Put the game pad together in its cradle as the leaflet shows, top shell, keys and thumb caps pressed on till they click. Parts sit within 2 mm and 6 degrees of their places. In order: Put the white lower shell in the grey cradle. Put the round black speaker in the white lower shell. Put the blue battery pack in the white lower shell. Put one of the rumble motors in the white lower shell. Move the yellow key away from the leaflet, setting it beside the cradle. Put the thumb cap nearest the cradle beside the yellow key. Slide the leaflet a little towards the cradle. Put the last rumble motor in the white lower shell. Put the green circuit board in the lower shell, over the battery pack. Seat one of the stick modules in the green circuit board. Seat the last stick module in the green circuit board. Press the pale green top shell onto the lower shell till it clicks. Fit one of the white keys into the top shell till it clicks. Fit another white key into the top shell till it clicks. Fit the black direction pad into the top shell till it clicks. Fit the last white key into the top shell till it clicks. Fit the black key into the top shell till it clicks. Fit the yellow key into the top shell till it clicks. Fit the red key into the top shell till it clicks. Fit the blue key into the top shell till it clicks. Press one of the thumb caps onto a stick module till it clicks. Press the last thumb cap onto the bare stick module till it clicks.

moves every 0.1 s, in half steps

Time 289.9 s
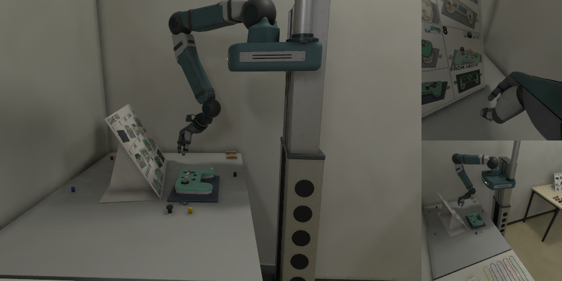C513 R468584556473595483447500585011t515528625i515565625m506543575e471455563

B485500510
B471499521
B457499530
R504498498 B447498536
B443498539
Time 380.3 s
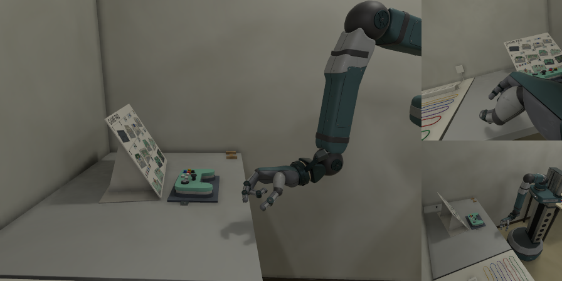C513 R526576414448550431415481550018t515524625i515570625m506544575e595472442

B501500494
B512500489
B523500478
B533499467
R498502504 B541499458
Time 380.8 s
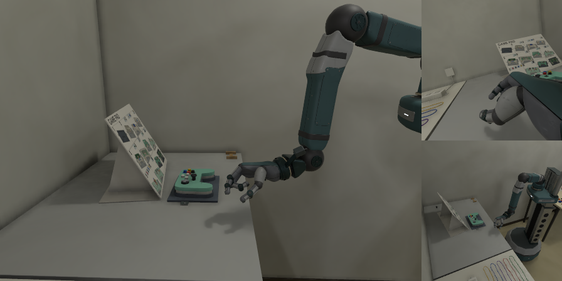C513 R516577425444550433418481554018t515524625i515570625m506544575e587472451

B549498453
B556497447
R498500502 B561497441
B565497439
B568496437
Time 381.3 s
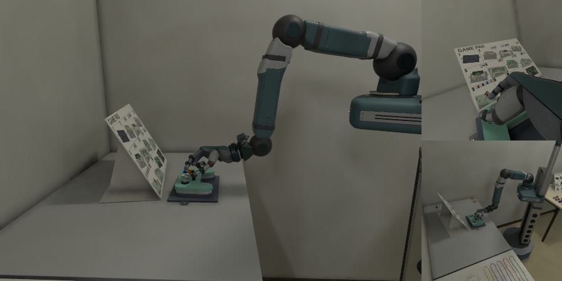C513 R481577480431550448433481571018t515524625i515570625m506544575e559472484

B569496434
B567496437
B566496439
B562496442
B558497447
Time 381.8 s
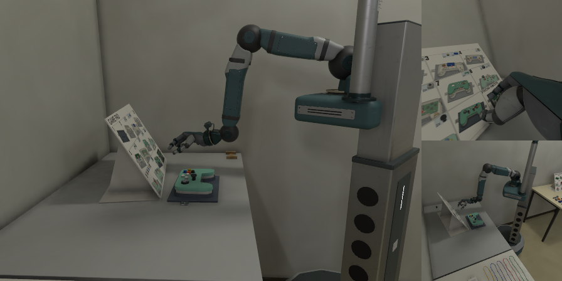C513 R460577544421550465451481585018t515524625i515570625m506544575e536472530

B551497454
R502498498 B543498460
B534498469
B525499479
B514499488
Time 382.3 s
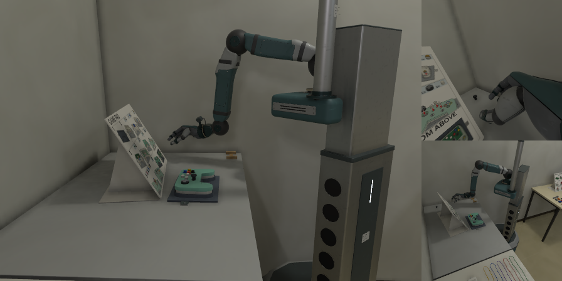C513 R454577579417550475462482591018t515524625i515570625m506544575e528472559

R500498496
hold
hold
hold
hold
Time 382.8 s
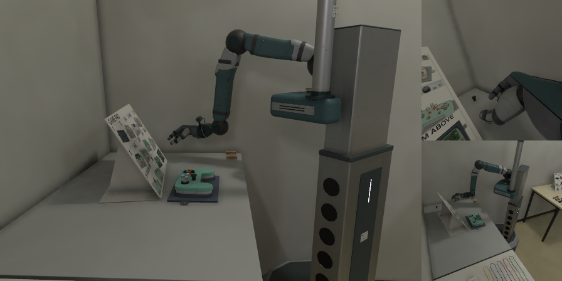C513 R454577579417550475462481591018t515524625i515570625m506544575e527472561

hold
R480500505496500496500 B500500500
R453500509495500492500
R431500513491498487500
R417502517489500485500
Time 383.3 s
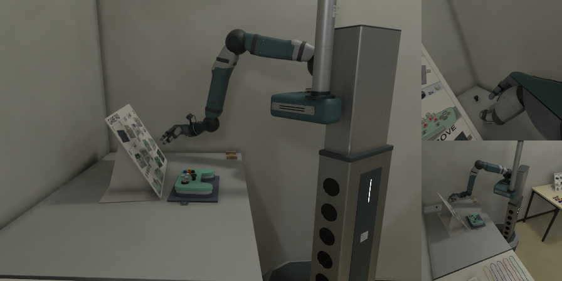C513 R443577581421554472461489591018t515524625i515570625m506544575e527472560

R408504520489500483500
R408506520489500481500
R412510520489500483500
R421514519491500485500
R443522516493500487500
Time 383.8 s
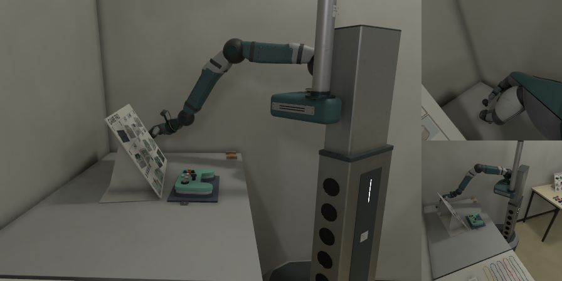C513 R419581585429562466460504591018t515524625i515570625m506544575e524481558

R469524512
R487516507498500498500
R498506504
hold
hold
hold
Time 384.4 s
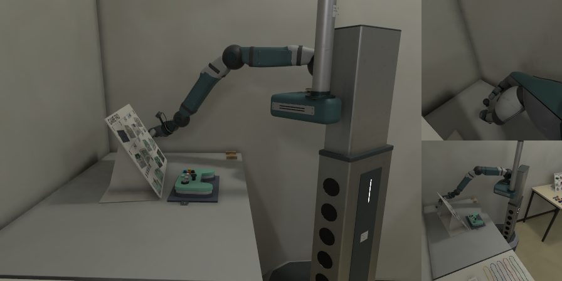C513 R417584586430563466460506592018t515524625i515570625m506544575e524487559

hold
R481512511500500500500
R463526520
R456534523
R461534521
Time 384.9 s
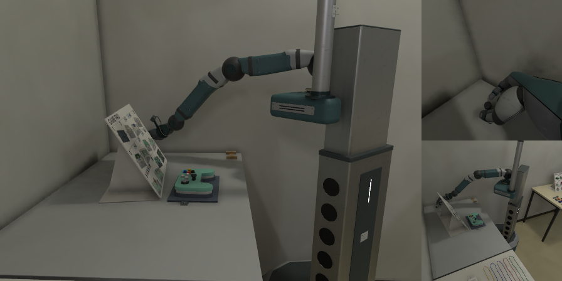C513 R409589589431563466460506592018t515524625i515570625m506544575e524498559

R475532516
R491530509
R500518504
R500506502
R500500502500500500500
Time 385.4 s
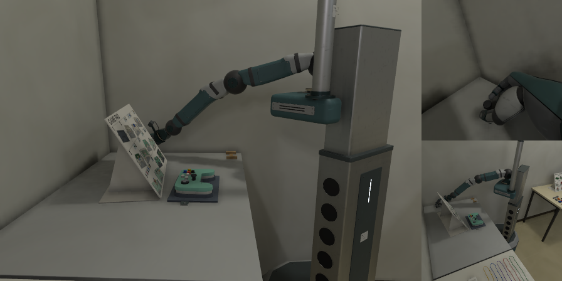C513 R407594591430563466461506592018t515524625i515570625m506544575e525512559

Rt500506500i500497501
hold
Rt500506499i500496500
Rt500505500i500493500
Rt500504500
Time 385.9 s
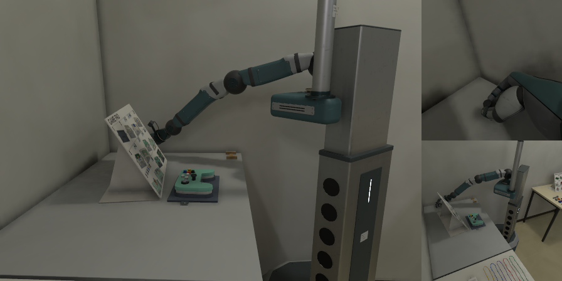C513 R407594591431564466461506592008t516531625i515564626m506544575e525512559

Rt499504500i500494500
Rt500503499i501495499m500500499
Rt501510497i502490497m500500497
Rt502516494i503484494
Rt502517494i502484494m500500497
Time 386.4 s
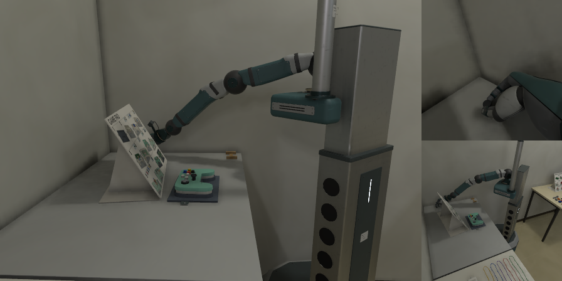C513 R407594591431564466461506592005t515533624i516561626m506544572e525512559

Rt502518494i502482494m500500497
Rm500500497
Rm500500497
Rm500500497
hold
R500496500m500500497
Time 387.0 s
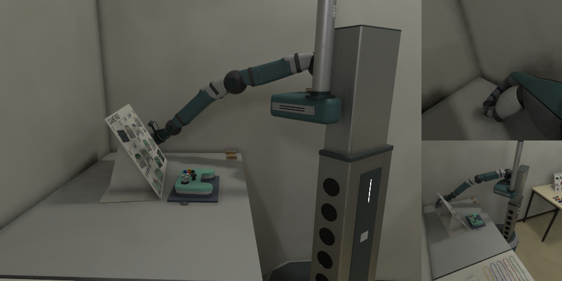C513 R407594591431564466461506592005t515532624i515561626m506544567e525512559

R502476500
R510456497m500500497
R539454489502498496500
R571464481503498492500m500501498
R592478478505496490500
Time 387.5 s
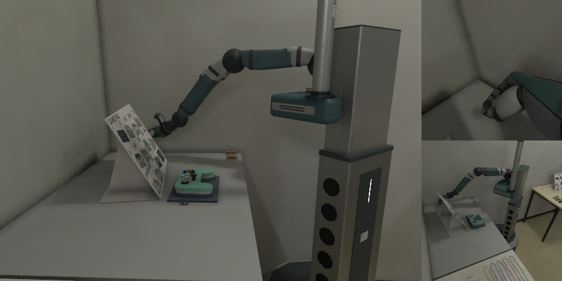C513 R418585589433566467460505592005t515532624i515561626m506545564e524490560

R598492476509494491500
R598502474513492491500
R598506472513490491500
R596506468510492495500
R597504464506496498500
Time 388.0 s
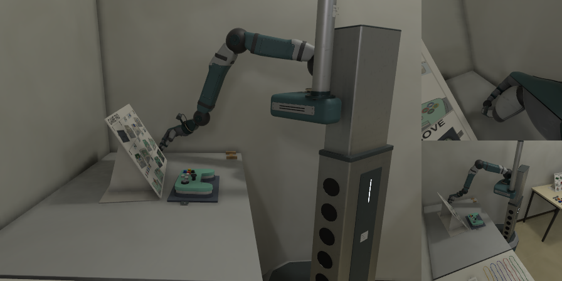C513 R445585582439573470454498589006t515532624i515561626m506545563e527471560

R593500456500498502500
R590498450494502506500
R584500443487504507500
R578504441483506509500
R559510452485506509500
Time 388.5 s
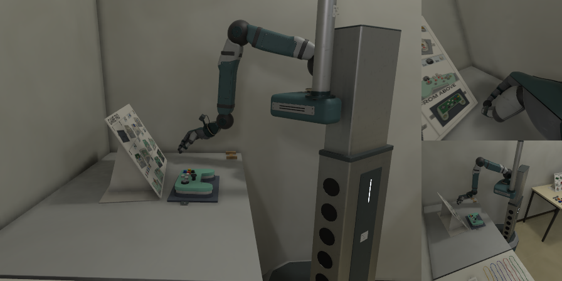C513 R468585569433566467458503591006t515532624i515561626m506545563e529464557

R538516466489504507500
R517512481494502504500
R505506492
hold
hold
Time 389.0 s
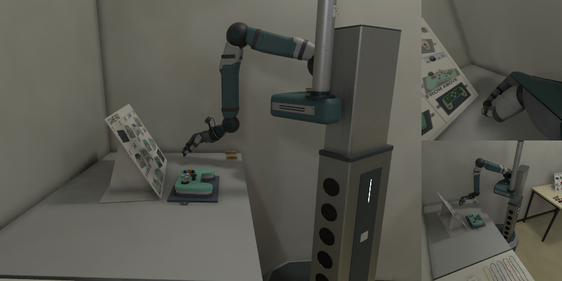C513 R471587566431563465459506591006t515532624i515561626m506545563e528466556

R500518500
R500536500498500498500
R500536500
R500528500
R502516500
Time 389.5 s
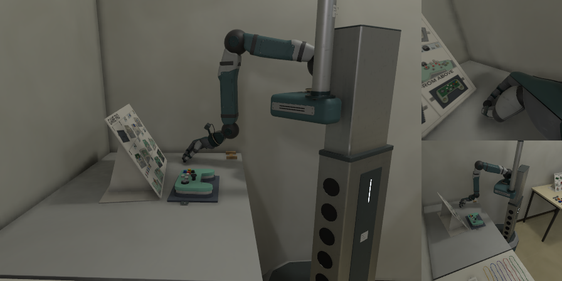C513 R471594565432564465459507591006t515532624i515561626m506545563e526473557

hold
hold
Rt501509497i501491497
Rt499500500i500499500
Rt500498500i500502500
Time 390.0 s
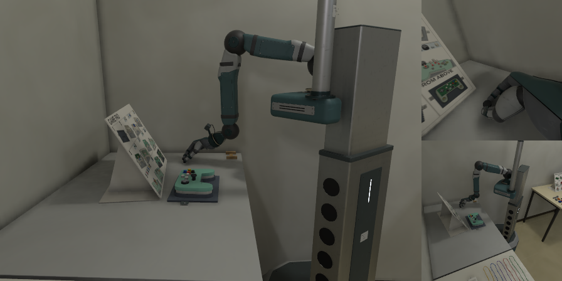C513 R471594566432564465459507591008t515531624i515562626m506545563e526473557

Rt500496500i500504500
Rt500491500i500510500m500500502
Ri500509499m500497504
Rt500496500i500505500m500499504
Ri500501500m500499507
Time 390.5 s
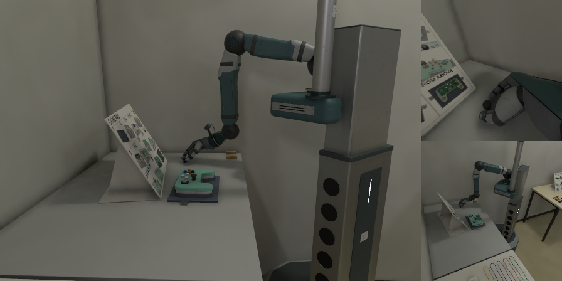C513 R471594566432564465459507591020t515523624i515571626m506544567e526473557

Ri500499500m500500506
Rm500500506
R500500500m500500502
Rm500500502
hold
R500486500
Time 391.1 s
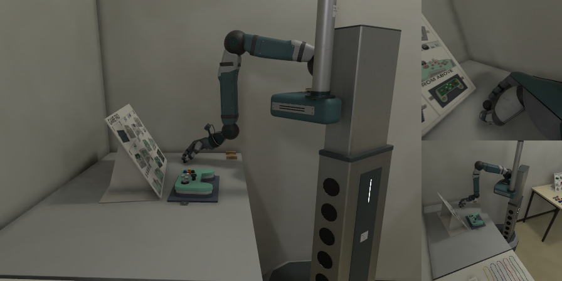C513 R471594565432564465459507591019t515523624i515571625m506543574e526473557

R500462500
R500448500504496498500
R498444500511492493500
R496452500517486485500
R494468500521482481500
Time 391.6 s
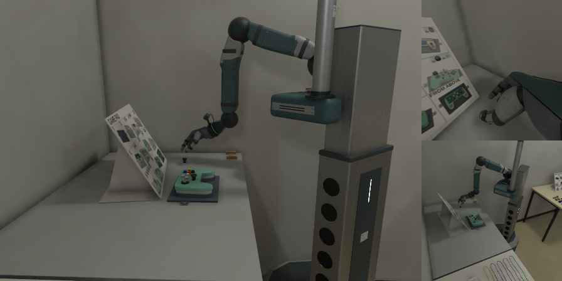C513 R471583566437570466454502589018t515523624i515571625m506543574e530460556

R492480497523480481500
R492486497523478481500
R494488498523478481500
R494490500521478483500
R494494500521478483500
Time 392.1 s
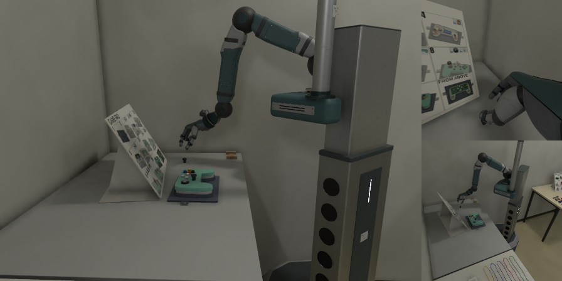C513 R470579566457586472437494577018t515523624i515571625m506543574e534452554

R494494498521476481500
R494494498521476481500
R494496498519476483500
R494498498519476483500
R494498500519474483500
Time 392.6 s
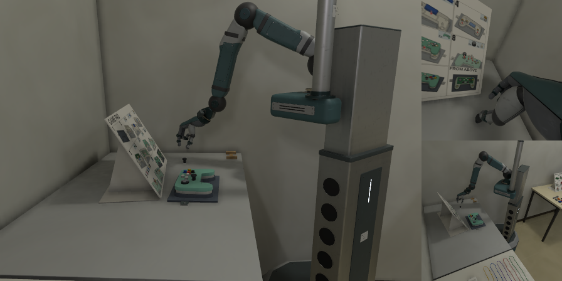C513 R469579566475595480421492561018t515523624i515571625m506543574e535449552

R494500500519474483500
R494502498517474485500
R494504498517474485500
R494508498517472485500
R496512498515476487500
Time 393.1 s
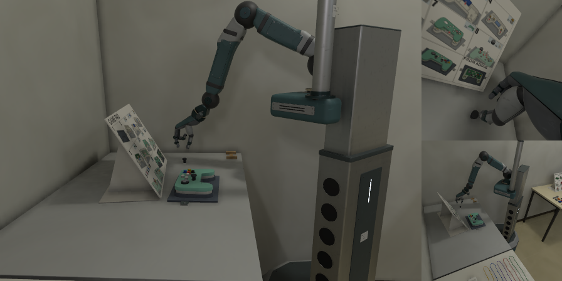C513 R468580566495600495407497536018t515523624i515571625m506543574e535449551

R498518498511482491500
R498518498506490494500
hold
hold
R500498500500500500500
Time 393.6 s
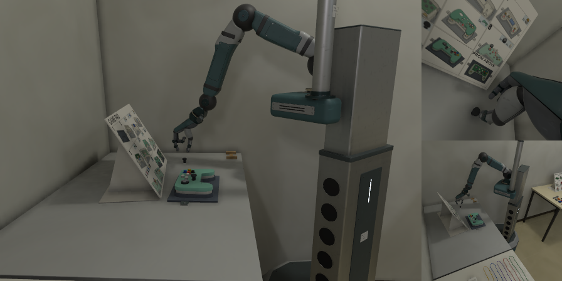C513 R468583566500600500404500528018t515523624i515571625m506543574e533451551

hold
hold
R504516498
R508534497
R508538497
R506534496
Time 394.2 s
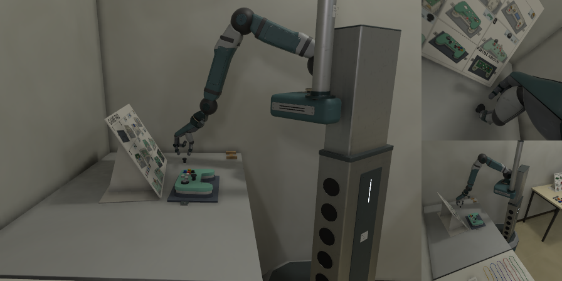C513 R469589565500600500404500527018t515523624i515571625m506543574e531455551

R504528498
R502524500
R500514500
hold
hold
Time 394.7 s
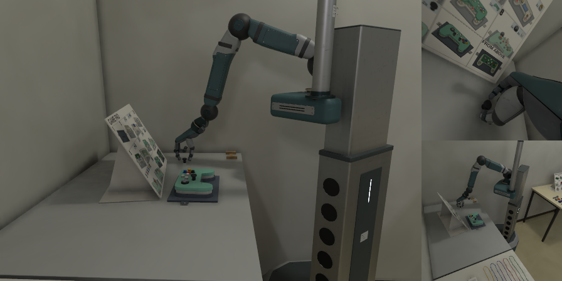C513 R470594565500600500404500527018t515523624i515571625m506543574e529459552

Rt500505500i500495500
hold
Rt500505500i500495500
Rt500505500i500495500
Rt500504500i500495500
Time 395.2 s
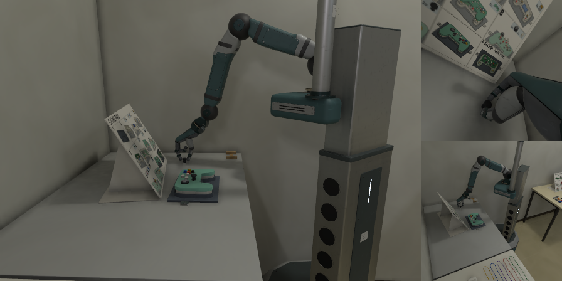C513 R470594565500600500404500527009t515530624i516564626m506543574e529459552

Rt500504500i500495500
Rt499500500i500498500
Rt500506498i501493498m500500499
Rt501513496i502487496m500500497
Rt502518494i503483494
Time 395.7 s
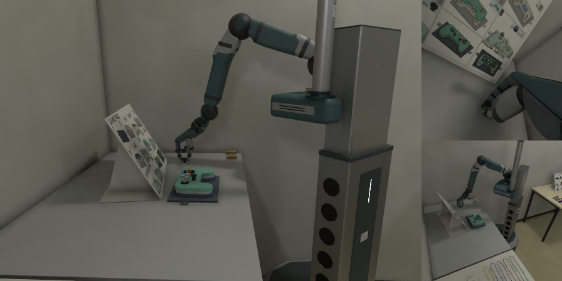C513 R470594565500600500404500527006t515531624i516561626m506543573e529459552

Rt502516495m500500497
Rt501517495i502483494m500500497
Rt502517495m500500497
Rm500500497
hold
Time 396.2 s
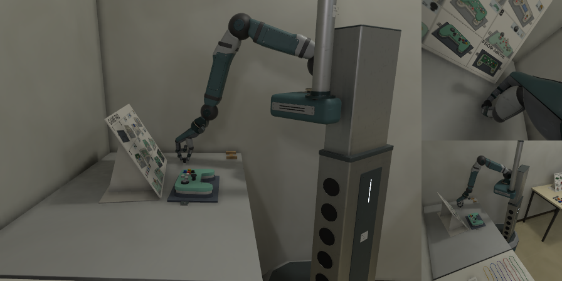C513 R470594565500600500404500527005t515532624i515561625m506543568e529459552

R500496500m500500497
R500476498
R503454490500498500500m500500497
R511448459500492500500
R517454425500484500500
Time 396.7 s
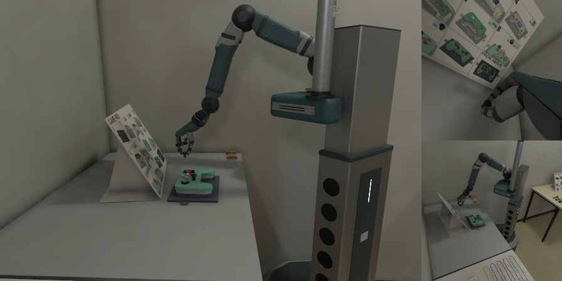C513 R471585559500600500403500523005t516532624i515561625m506543565e532452549

R520466407500482498500m500501498
R521474399500480498500
R523480395500478500500
R523484395500478500500
R523486393498478500500
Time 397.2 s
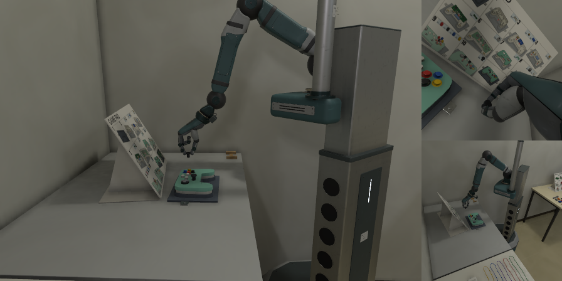C513 R477578533500600501400500504005t516532624i515561625m506544563e536443535

R521486393498478500500
R523488393498478500500
R523492393498476500500
R523496393500476500500
R523502397500476498500
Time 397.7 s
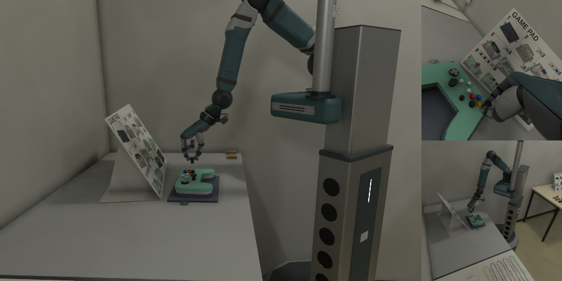C513 R483576505500600500402500482005t516532624i515561625m506544563e539440521

R517512419498482498500
R512518447498490500500
R506512472
hold
R502500496
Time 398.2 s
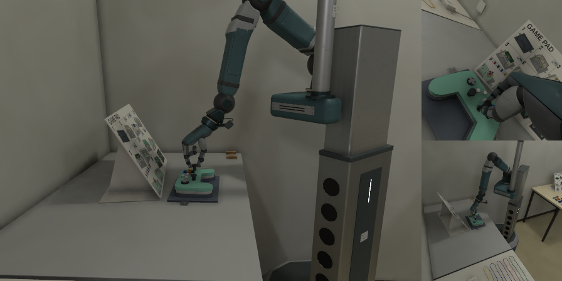C513 R485579496500600500403500475005t516532624i515561625m506544563e539442514

R502500498500498500500
hold
R500500500500500500500
hold
R500506502498504500500
R500514502496506500500
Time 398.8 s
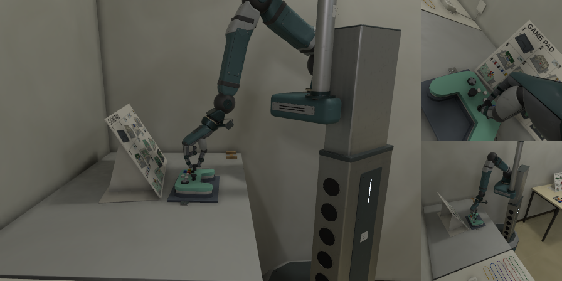C513 R485579495500600499403500476005t516532624i515561625m506544563e538443513

R500516500
R500514500498502498500
R500512500
R500512502500500500500
Rt500516495m500501500
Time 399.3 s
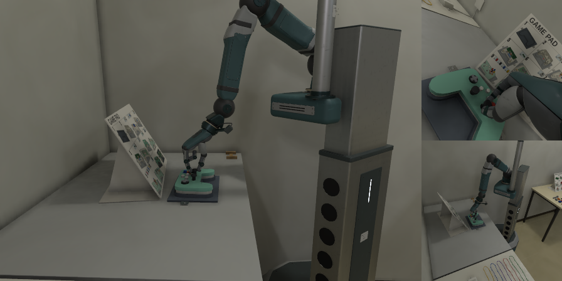C513 R485583495501600498402501478005t516532624i515561625m506544563e536446513

R500502500
hold
hold
Rt501513496i502487496
Rt501504499i501496499
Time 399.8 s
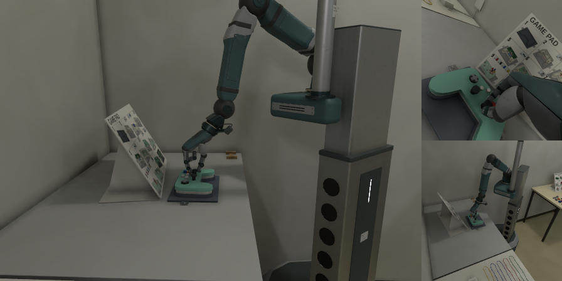C513 R485584495501600498402500478006t515532624i515561626m507545563e536446513

Rt500499500i500501500
Rt500497500i500503500
Rt500495500i500505500
Rt500495500i499505500m500498504
Rt500497500m500499504
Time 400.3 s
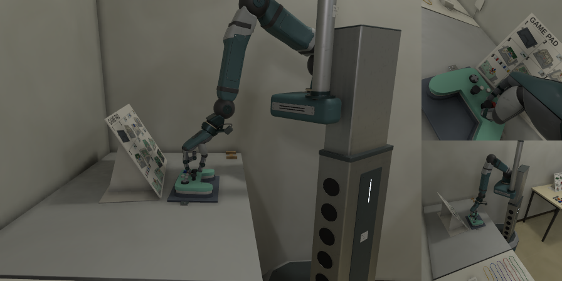C513 R485584495501600498402500478013t515527624i515566626m507545564e536446513

Ri500502500m500500505
R500498500m500500503
R500486500m500498505
R500474500m500498504
R502478500i500499500m500499504
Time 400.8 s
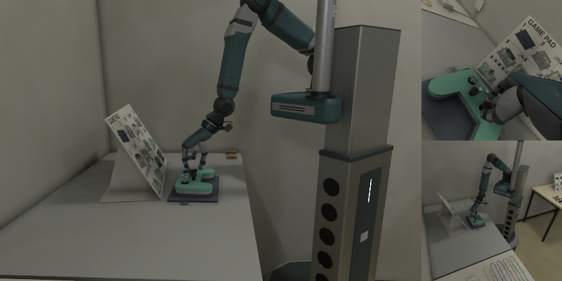C513 R485581495501600498402500478014t515526624i515568626m507542571e537444513

hold
hold
Rm500501501
R502500502
R514500505m500501501
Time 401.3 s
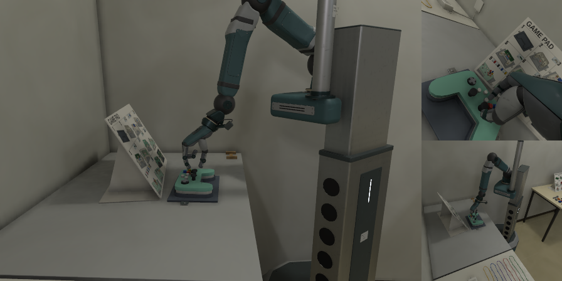C513 R485580496501600498402500478014t515526624i515567626m507543573e538443514

R528500506
R526504506
R518512503
R510520503
R504520500
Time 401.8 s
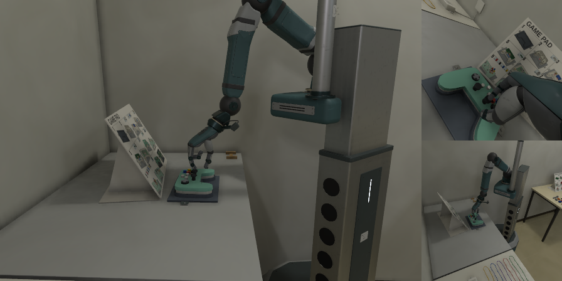C513 R490581496500600497403499478014t515526624i516567625m507543574e538443513

R504520502
hold
Ri499502500
hold
R504514502i499502501
R504492502i499502501
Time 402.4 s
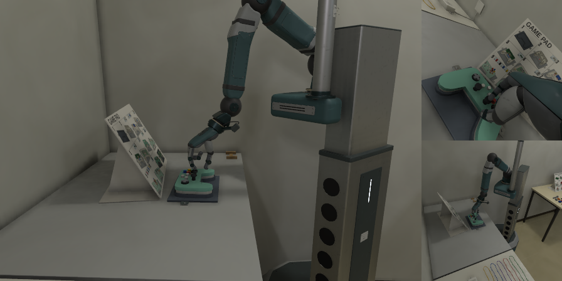C513 R490581496499600497403499478014t515526624i515567625m507543574e538444513

R502464504t500493500i499510501
R489430511500502498500t500491500i500511500
R483410517500504500500i501508500
R483422517500506498500i501502500
R485446515
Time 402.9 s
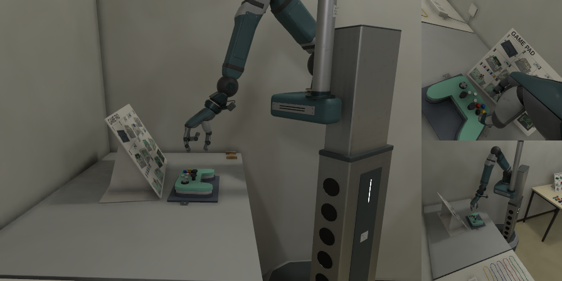C513 R488565499500600497402500480028t514518624i515578626m507543574e548431518

R489472509t501499500
hold
hold
hold
hold
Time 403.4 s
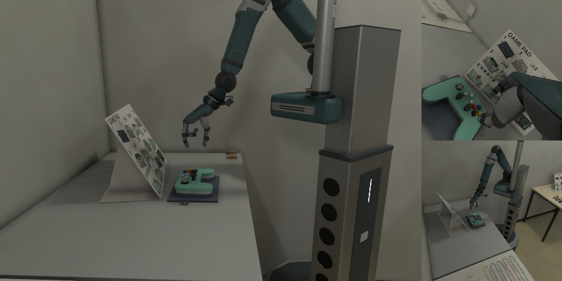C513 R486561500501600498402501481028t515517624i515577626m507543574e551429519

hold
hold
hold
hold
hold
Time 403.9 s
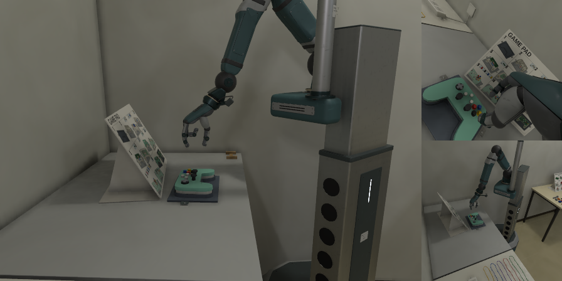C513 R486561500501600498402501481028t515517624i515577626m507543574e551429519

done
